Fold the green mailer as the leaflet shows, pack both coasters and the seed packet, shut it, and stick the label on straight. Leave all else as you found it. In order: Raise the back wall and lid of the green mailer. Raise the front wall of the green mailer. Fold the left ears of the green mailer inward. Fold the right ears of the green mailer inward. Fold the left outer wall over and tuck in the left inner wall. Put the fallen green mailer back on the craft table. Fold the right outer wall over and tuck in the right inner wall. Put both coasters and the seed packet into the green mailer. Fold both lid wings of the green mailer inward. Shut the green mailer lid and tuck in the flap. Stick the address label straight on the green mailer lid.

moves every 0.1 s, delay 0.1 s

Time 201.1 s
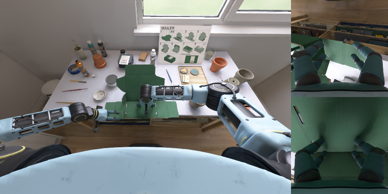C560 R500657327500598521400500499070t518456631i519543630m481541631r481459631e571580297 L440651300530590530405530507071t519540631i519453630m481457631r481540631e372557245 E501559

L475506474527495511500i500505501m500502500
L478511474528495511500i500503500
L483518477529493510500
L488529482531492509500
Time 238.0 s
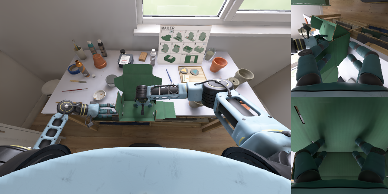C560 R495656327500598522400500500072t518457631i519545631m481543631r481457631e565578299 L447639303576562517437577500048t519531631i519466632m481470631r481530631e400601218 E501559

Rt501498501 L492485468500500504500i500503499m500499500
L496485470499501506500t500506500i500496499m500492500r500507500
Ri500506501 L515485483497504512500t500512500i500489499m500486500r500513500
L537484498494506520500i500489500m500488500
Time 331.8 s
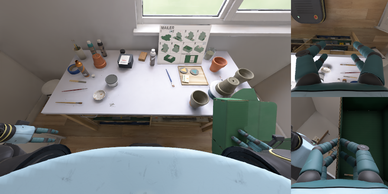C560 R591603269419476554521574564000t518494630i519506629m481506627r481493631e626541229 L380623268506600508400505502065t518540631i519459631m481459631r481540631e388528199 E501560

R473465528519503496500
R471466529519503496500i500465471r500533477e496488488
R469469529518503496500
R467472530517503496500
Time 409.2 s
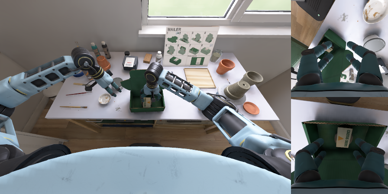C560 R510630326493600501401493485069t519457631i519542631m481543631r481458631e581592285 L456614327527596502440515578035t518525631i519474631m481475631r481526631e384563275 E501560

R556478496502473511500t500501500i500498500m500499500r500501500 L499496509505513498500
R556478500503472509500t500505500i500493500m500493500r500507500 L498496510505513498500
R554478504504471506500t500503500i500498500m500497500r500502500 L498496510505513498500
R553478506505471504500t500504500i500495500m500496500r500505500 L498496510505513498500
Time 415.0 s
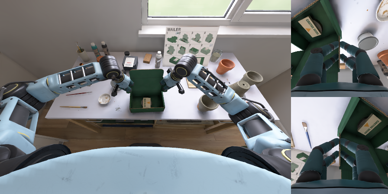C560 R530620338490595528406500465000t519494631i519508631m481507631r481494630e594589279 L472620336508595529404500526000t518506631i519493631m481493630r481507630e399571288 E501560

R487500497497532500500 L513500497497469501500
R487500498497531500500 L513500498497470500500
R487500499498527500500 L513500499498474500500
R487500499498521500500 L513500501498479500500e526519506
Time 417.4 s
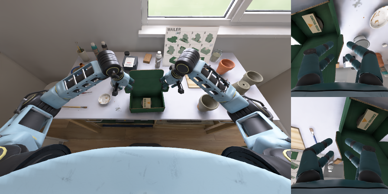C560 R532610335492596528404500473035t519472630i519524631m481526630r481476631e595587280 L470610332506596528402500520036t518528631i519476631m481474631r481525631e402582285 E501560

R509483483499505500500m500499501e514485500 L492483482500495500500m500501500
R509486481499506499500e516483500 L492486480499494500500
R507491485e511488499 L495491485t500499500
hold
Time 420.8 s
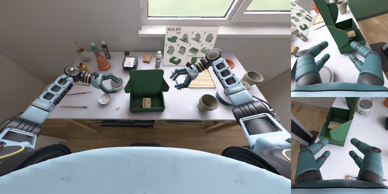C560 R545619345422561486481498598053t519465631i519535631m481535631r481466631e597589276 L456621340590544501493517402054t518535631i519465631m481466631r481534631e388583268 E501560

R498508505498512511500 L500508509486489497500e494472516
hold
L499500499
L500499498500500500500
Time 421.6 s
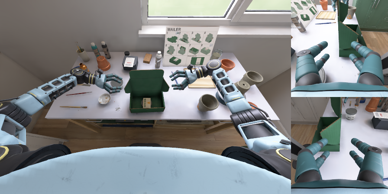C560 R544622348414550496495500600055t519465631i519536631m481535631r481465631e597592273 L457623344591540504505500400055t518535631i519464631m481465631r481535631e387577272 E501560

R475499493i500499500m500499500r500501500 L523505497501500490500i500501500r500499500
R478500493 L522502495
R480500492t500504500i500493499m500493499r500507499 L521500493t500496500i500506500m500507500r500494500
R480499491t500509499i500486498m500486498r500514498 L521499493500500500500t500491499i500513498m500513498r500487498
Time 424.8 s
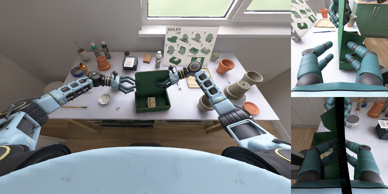C560 R518622346413550497496500600001t519491627i519508628m481510629r481487629e589597275 L478625344595531505506500400043t518531631i519471631m481471631r481529631e393582275 E501560

Rr500512495 Lt500506500
Rt500499500i500494497m500491496 Lt500503500r500501500
R500499499500500500500 Lt500501500
R501499499 Lt500499500
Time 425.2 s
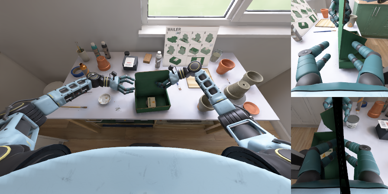C560 R518622346413549497496500600002t519490627i519508628m481510629r481487629e589597275 L477625343595531506506500400053t519537631i519468631m481468631r481532631e393582275 E501560

Rt500501500i500493496m500490495r500513494 Lt500498500
R501499500i500492496m500489495 L501499497t500497500
Lt500496500
hold
Ri500493497m500490495r500513495 L500499499t499497500
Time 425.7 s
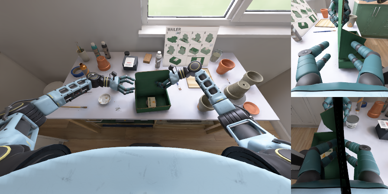C560 R518622347413549497496500600001t519491627i519508628m481510629r481488629e589597275 L477625343595531506506500400050t519534631i519468631m481468631r481532631e393582275 E501560

Rt500499500i500494497m500491496r500512495
Rr500511495
R500499498i500495497
R500499498500500499500i500494497r500512495 L501500497
Rt500501500i500492496m500489495r500513494 L502500496t500499500
Rr500514494 L504499495t501499500
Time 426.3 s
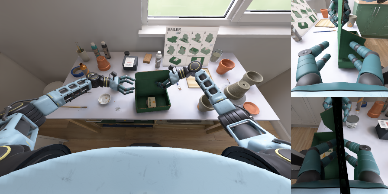C560 R518622346413550497496500600002t519490627i519508628m481510629r481488629e589597275 L477625342595531506507500400048t518531631i519468631m481468631r481532631e392582275 E501560

L504499497
L503499498
Ri500493497r500513495
R500499499500500500500t500499500i500494497m500491495r500512495
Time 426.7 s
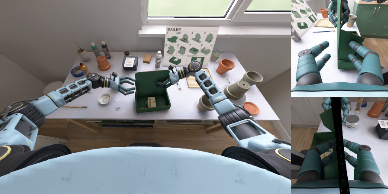C560 R518622346413549497496500600001t519491627i519508628m481510629r481488629e589597275 L478625342595531506506500400047t519531631i519468631m481468631r481532631e392582275 E501560

Rm500491496r500511496 L500499499t500501500
Ri500495497
Ri500494497 L502499499t500501501i500501500m500501500r500499500
Rt500501500i500493497m500489495r500513495 L512499498
Ri500492496r500514494 L520499497t500499500e506499508
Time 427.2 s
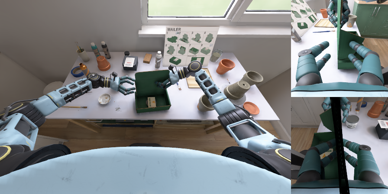C560 R518622346413549497497501600001t519490627i519508628m481510629r481487629e589597275 L479625342595531506506500400047t519532631i519468631m481468631r481532631e393582275 E501560

L517500497t500494499i500509499m500509499r500491499
Ri500493497r500513495 Lt500488497i500517496m500518496r500482496
Ri500494497m500490495r500512495 Lt500487497i500520496m500520495r500480495
R500499498501499499500t500499500m500491496 Lt500502501i500496501m500496501r500504501
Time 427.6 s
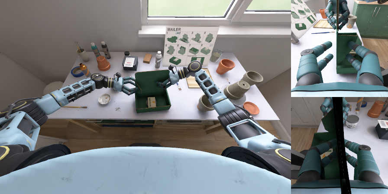C560 R518622347413549497497501600001t519491627i519508628m481510629r481487629e589597275 L483625341595531506506500400025t519523629i519481628m481482629r481518629e394582276 E501560

Ri500495497r500511495 Lt500507502m500489503
Rt500498501m500492497r500510496 Lt500509502i500487503m500486503
R500499499500500500500t500499500i500494497m500491496r500511495 Li500494501m500494501r500506501
Rt500501500i500492496m500489495r500513494 Lt500503500
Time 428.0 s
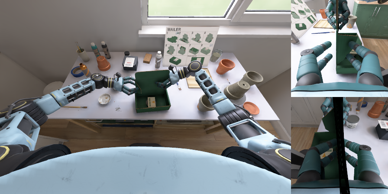C560 R518622346413549496496500600003t519489628i519508628m481511629r481487629e589597275 L483625341595531506506500400042t519530631i519472631m481471632r481528631e394582276 E501560

hold
R500500498t500502499r500514494 Lt500502500i500502500m500503500r500498500
Rt500501500r500513495 L508499500t500496500i500506499m500507499r500493499
Ri500493497m500490495r500512495 L518499503t500493499i500509498m500510498r500490498e509498511
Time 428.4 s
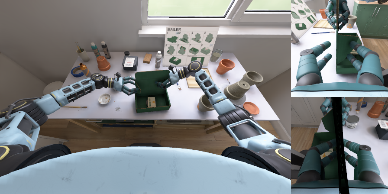C560 R518622346413549497496500600001t519491627i519508628m481510629r481488629e589597275 L484625342595531506506500400043t519532631i519473631m481473631r481527631e394582277 E501560

Rt500499500 L520499505t500492499i500508498e511497514
Ri500494498m500491496r500511496 L515499507t500493498i500507498m500507498r500493498
Rt500498501i500495498m500492497r500510496 L508499507t500494499i500506499m500506499r500495499
Ri500494497m500491496r500511495 L506499506r500496499
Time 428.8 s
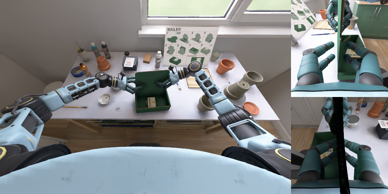C560 R518622346413549497496500600002t519490627i519508628m481510629r481488629e589597275 L490625344595531506506500400025t519523630i519482629m481482629r481518629e397582281 E501560

Rt500501500i500493496m500490495r500512495 L503499505t500496500i500505500m500505499r500495499
Rt500501499 Lt500495500i500506500m500505499r500493499
Ri500494497m500491496r500511496 L500499501t500495499i500507498m500506498r500491498e501496504
Rt500499500 L499499500t500494499i500507498m500507498r500490498e500494504
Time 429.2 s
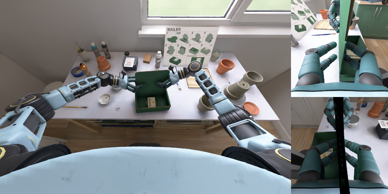C560 R518622346413549497496500600002t519490627i519509628m481510629r481488629e589597275 L490625345595531506506500400014t519518629i519488629m481488628r481514629e398581282 E501560

Rt500500501i500493497m500490496r500512495 Lt500493498i500508497m500508497r500490497e500495504
Rt500501500i500491496m500489495r500514494 L499499500t500494499i500507498m500508498r500490497
Lt500494498i500508498m500509497r500489496
R500499499i500492496m500490495r500513494 Lt500493498i500508497m500510496r500488495
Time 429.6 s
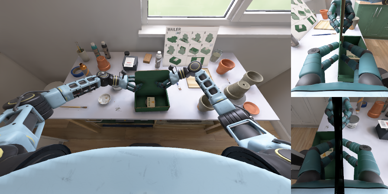C560 R518622346413549497496500600002t519491627i519509628m481510629r481487630e589597275 L490625346595531506506500400004t519513629i519493627m481492628r481510629e398580283 E501560

Rt500499500i500493497m500491496r500512495 Li500509496m500511495r500486494
Rr500511495 Lt500492497i500510495m500512494r500485493
R503499499t500496501i500497498m500495497r500508496 Lt500491497i500511495m500513494r500484493
R508499499500499499500t500490502i500507501m500505500r500497499 Lt500491496i500512494m500514493r500483492
R512499500t500484503i500516503m500515502r500487501 Lt500490496i500513493m500516492r500482491
R514499501500499499500t500491503i500511503m500510502r500491502 Li500515492m500517491r500482490
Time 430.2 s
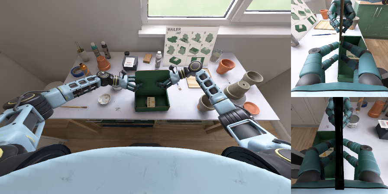C560 R520622346413550496496500600017t519481629i519515629m481515629r481484629e589596275 L490625346595531506507500400003t519512629i519493628m481492628r481509629e398580283 E501560

R515499499t500487502i500518502m500518502r500481502 Lt500489495i500516491m500518490r500481489
R517499495501499500500t500479501i500523501m500523501r500473500 Li500517490m500519489r500479488
R519500493t500478499i500520500r500479500 Lt500488495i500519490m500520489r500478488
R521500493t500482498r500488499 Lt500487494i500519488m500521488r500477486
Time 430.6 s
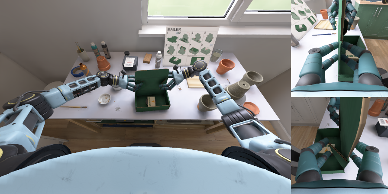C560 R526622346414550496495500600062t519459632i519537632m481537632r481459631e592596273 L490625346595531506507499400003t519512629i519493628m481492628r481509629e398580283 E501560

R521499494t500496499 L500500499501500500500i500520488m500522487r500476486
R521499496t500502500
R521499499t500505501r500501500 Lt500489495i500518490m500519489r500478488
R521500502 Lt500486493i500521487m500522486r500475484
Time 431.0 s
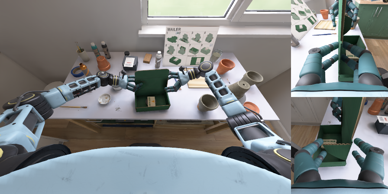C560 R534622344413550496495500600071t519455631i519542631m481542631r481456631e595595271 L490625346595531506507500400003t519512629i519493627m481493628r481509629e398580283 E501560

R521499504 Lt500484492i500524485m500525484r500472482
R520499506 Lt500483492i500525484m500526483r500471481
R517490516500500493500t500502500 Lt500483491i500526483m500527482r500470480
R513477529501500484500t500503500 Li500526482
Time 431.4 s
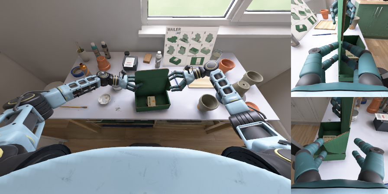C560 R541621347414552495495500600071t519456631i519543631m481543631r481457631e596592273 L490625346595531506507500400002t519512628i519493627m481493628r481509629e398580283 E501560

R505467538501500476500 Lr500470479
R497463540502500472500
R489464536502501470500t499500500
R484466530503501469500t500499500
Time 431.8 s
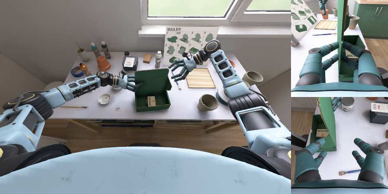C560 R542610361435575496494500600068t519458631i519543631m481543631r481457631e590579288 L490625346595531506507500400002t519512628i519494627m481493627r481509629e398580283 E501560

R477470518505502469500
R471475506507502469500
R466480496508502470500
R465482492508502471500
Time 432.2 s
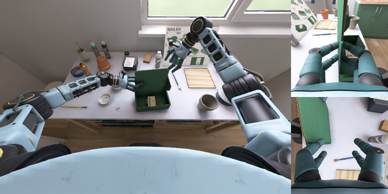C560 R533601366468595502495496600069t519457631i519543631m481543631r481457631e582570297 L490625346595531506507500400002t519512628i519494627m481493628r481509629e398580283 E501560

R462484491507501473500
R459486491505501476500e461478515
R453491491503501483500
R448495491 L500499499
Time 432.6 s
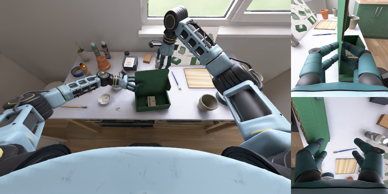C560 R519597363498600509495491599069t519457631i519543631m481543631r481457631e569563302 L490625346595531506507500400002t519512628i519494627m481493628r481509629e398580283 E501560

R444499491499500498500
R443500491498500500500
R456500492 Lt500486494i500522487m500523486r500474484
R476500494 Lt500488495i500519489m500520488r500476486
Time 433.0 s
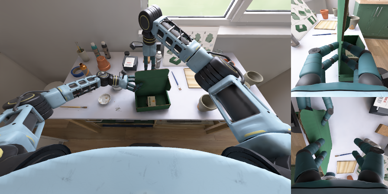C560 R500597360500600507495493600069t519457631i519543631m481543631r481457631e552559303 L490625346595531506507500400002t519512628i519493627m481493628r481509629e398580283 E501560

Lt500486493i500522486m500524485r500473483
Rr500499500 Lt500488494i500518489m500520488r500477486
Lt500490496i500516491m500518490r500479488
hold
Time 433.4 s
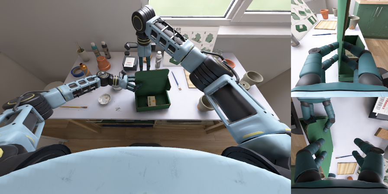C560 R498597360500600507495493600069t519457631i519543631m481543631r481457631e551559303 L490625346595531506507500400003t519512629i519493627m481493628r481510629e398580283 E501560

hold
hold
R502499499
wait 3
R502500492500496500500
R502500485500493500500
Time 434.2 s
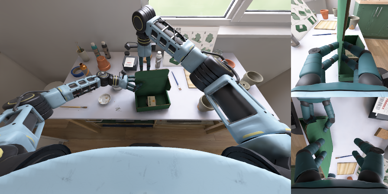C560 R498597359500600507494493600069t519457631i519543631m481543631r481457631e552560303 L490625346595531506507500400003t519512629i519493627m481493628r481510629e398580282 E501560

R502500481
R503501480499497500500 Lt500488494i500518489m500520488r500477486
R503502480 Lt500485493i500520488m500523486r500474484
R503504480499499500500e512507499 Lt500482491i500522486m500526483r500471481
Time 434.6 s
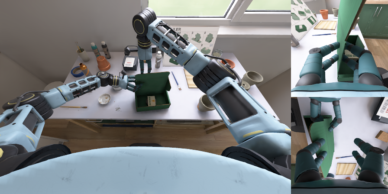C560 R498597353499600507488493599068t519458631i519543631m481543631r481458631e556563303 L490625345595531506506501400002t518514629i519495627m481492628r481509629e398580283 E501560

R503507482t500498500r500498500e513504499 Lt500480490i500522485m500527482r500470479
R503509483t500496500e514502499 Lt500479489m500527481
R503512484r500495500e512503499 Li500520486
R503514486t500494500
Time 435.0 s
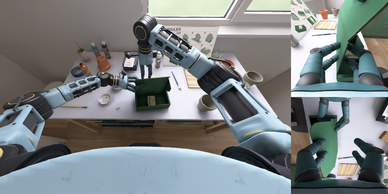C560 R499600348499600507488493599066t519460631i519543631m481543631r481460631e561565303 L490625345595531506506501400002t518515629i519496626m481492628r481509629e398580283 E501560

R502517488r500494500
R502518490t499493500
R502519493t499493500r500493500
R501519496t499493499
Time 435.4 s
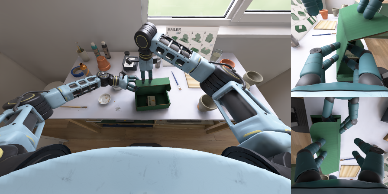C560 R499605344499600507488493599069t518457631i519543631m481543631r481456631e564568302 L490625345595531506506501400002t518514629i519496627m481492628r481509629e398580283 E501560

R501520498
R500519501t500496500r500499500 L500499500
R500519504t501501500r500501500
R500517505i500499500m500499500
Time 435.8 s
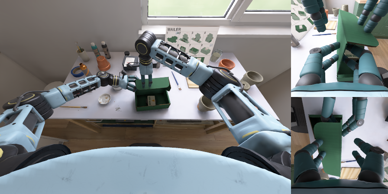C560 R499612345500600506488494599074t518453631i519543631m481543631r481454631e563571301 L490625346595531506506501400002t518514629i519496627m481492628r481509629e398580283 E501560

R500512504t501507501i500492500m500492500r500508501
R501506502t500511500i500486499m500486499r500515500
R501498499t500513500i500485499m500485499r500518500
R501489496i500493499m500493499r500513500
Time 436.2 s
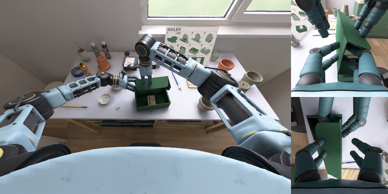C560 R499613345500600505487495599057t518459631i519532631m481532631r481461631e563571301 L490625346595531506506501400002t518513629i519495627m481493627r481509629e399580283 E501560

R501480495t500505500i500502500m500502500r500506500 Lt501482491i500523485
R501475497t500499500i500507500m500507500r500500501
R500474500t500496501i500508501m500508501r500497501
R499475503502500501500i500507500m500507500r500496500 Lt500484492i500520487m500525484r500473482
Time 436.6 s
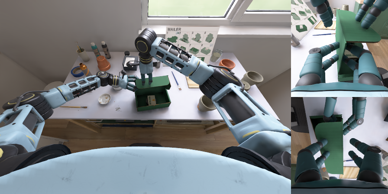C560 R499606344499600506488494599056t519462631i519535631m481534631r481464631e564568302 L490625346595531506507500400002t519513629i519494627m481493627r481509629e398580283 E501560

R498475504503500501500t500495500i500509500m500509500r500492499e497485504 Lt500489496i500514493m500518490r500479488
R498476503504500500500t500496500e499482504
R499482501503500500500r500495500e500485503 Lt500489495
Rm500502500r500498500 Lr500478487
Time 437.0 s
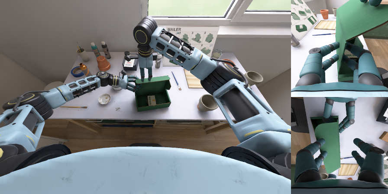C560 R499598345499599510488490599069t519457631i519542631m481542631r481457631e563563303 L490625346595531506507500400003t519513629i519494627m481492628r481509629e398580283 E501560

hold
hold
L500499498500498500500t500491496i500511494m500514493r500483491
L500499498500496500500t500497499i500504498m500505498r500494497
L499499498500495500500t500501500i500499500m500499500r500501500e494496498
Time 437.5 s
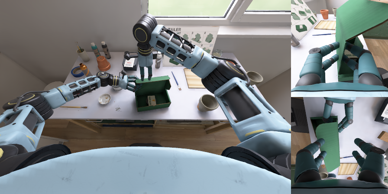C560 R498597345499599510488490599070t519457631i519543631m481543631r481457631e563563303 L490625345595531508508500400003t519513629i519494627m481492628r481509629e398580282 E501560

L499499498500495500500t500503500i500497500m500497500r500503500e495495499
L499499498500495500500t500505500i500495500m500496500r500505500e495495498
L498499497500495500500t500519501i500477502m500479502r500521501e495496497
L495499495t500528501i500467502m500469502r500531501e494496496
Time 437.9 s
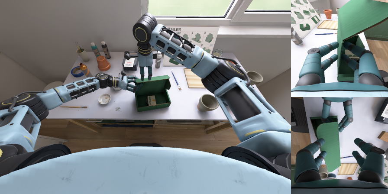C560 R498597345499599510488490599070t519457631i519543631m481543631r481457631e563563303 L489625345594531514515500401013t519518630i519489628m481487629r481514629e395578281 E501560

L491499493t500528499i500472501m500474501r500523501e492495495
L487499492t500521498i500486501m500487500r500511500
L486499493t500502500i500497500m500497500r500502500
L485500494t500494502i500501501
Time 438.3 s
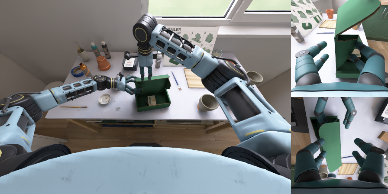C560 R498597346499599510488490599070t519457631i519543631m481543631r481457631e563563303 L486625343594531516517500401072t519549629i519461630m481461630r481538631e392576278 E501560

L485500495t500491502
L485499496t500494501
L485499496t500496500
L485499496
